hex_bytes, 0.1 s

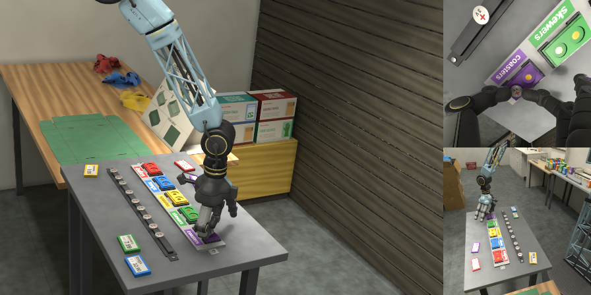R 45 812 1314, 1 100 4, 35 -4 94, 16, tips 0 -22 158, 30 110 168, 0 18 160, -30 110 168. Camera 846, 4 39 92, 100 -10 0

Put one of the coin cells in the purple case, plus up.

8087FF81F800800800FD2800800800800800800800800800800800800
